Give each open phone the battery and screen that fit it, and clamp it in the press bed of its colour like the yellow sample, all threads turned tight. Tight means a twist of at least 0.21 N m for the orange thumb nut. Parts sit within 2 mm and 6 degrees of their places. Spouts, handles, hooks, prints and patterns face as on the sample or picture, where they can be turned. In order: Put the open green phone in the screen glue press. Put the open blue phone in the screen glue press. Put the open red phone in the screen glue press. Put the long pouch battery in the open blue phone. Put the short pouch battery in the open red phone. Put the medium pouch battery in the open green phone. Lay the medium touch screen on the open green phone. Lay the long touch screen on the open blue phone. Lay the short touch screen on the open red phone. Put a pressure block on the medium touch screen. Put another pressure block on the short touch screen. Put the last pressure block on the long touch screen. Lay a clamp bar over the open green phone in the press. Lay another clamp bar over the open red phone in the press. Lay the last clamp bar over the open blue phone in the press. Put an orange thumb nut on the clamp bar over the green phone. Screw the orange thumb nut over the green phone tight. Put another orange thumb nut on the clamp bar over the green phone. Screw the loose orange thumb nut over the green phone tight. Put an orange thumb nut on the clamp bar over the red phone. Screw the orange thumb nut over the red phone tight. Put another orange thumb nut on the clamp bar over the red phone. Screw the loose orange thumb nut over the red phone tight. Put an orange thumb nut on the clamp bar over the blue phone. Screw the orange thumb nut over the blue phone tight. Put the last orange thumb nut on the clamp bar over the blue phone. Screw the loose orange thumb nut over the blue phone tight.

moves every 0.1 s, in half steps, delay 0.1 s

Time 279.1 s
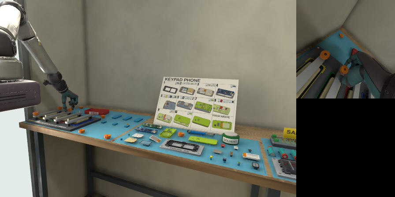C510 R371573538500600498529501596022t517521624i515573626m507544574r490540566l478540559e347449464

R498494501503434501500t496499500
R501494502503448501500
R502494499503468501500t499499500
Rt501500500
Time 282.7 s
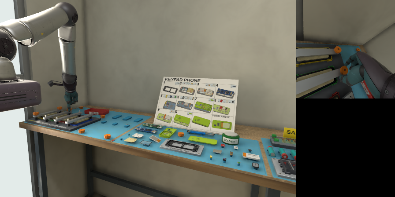C510 R371572539500600500464500593017t515524625i515569626m507544574r490540566l478540559e404449467

R499498498500504500500t500505500i500494500
R499498498500506500500t500506498i501494498
R501498497500512500500t501517495i503484495m500500498r500500498l501500498
R500498496500520500500t503527490i505474489m500500497r500500497
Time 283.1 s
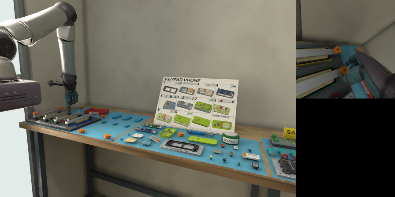C510 R371572539500600500466500594013t515527625i515566626m507544574r490540566l478540559e403448467

R498498496500530500500t503529489i505472488m500500497r500500497l501500497
R498498496500536500500t503529489i503471488m500500497r500500497
R498496496500542500500m500500497r500500497l500500498
R501496497500544500500t506529489m500500497r500500497l500500498
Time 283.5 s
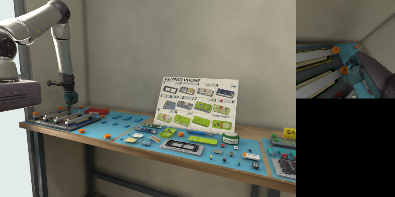C510 R371573539500600500478500598010t513528624i515565625m507544570r490540562l479540556e393446468

R499496498502546499500m500500497r500500497l500501498
R499496498502546499500
R501496497502546499500t509528489m500500497r500501497l500501498
R501496497500546500500
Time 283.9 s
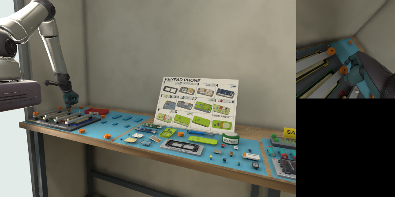C510 R371573539500600500501500600009t511529624i520564625m507544567r490540559l479540554e376444468

R501498497500548500500t512528489m500500497l500501498
R501498497499548498500t513528489m500501498r499501499
R501498497499548498500
R499498498499546498500
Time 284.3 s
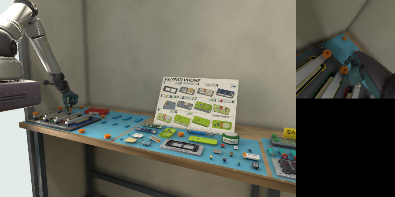C510 R371573539499600500526500597009t511529624i520564625m507544563r490541557l478542551e357446466

R499496498500546500500t513528489r500502499
R499496498500546500500
R499496498502546499500t514529489
R499496498502548499500
